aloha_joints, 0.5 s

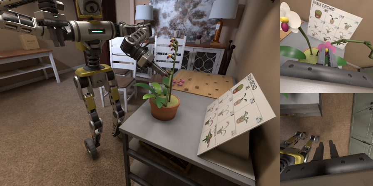R joints 149 73 -115 130 -64 100 26, 304 -279 1165, 14 0 -99, 49 -87 7, 19. L joints 92 2 -103 66 -138 89 101, 637 61 1039, 69 44 -57, 53 -85 -1, 10. Torso joints 450. Base. Camera 1018 -420 1244, -66 59 -46, 66 75 0
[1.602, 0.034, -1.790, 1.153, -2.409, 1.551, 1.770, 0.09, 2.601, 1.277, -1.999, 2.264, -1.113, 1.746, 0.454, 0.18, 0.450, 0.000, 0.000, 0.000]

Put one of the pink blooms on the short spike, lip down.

[1.587, 0.035, -1.798, 1.119, -2.419, 1.516, 1.758, 0.00, 2.602, 1.277, -1.999, 2.264, -1.113, 1.746, 0.454, 0.18, 0.450, 0.000, 0.000, 0.000]
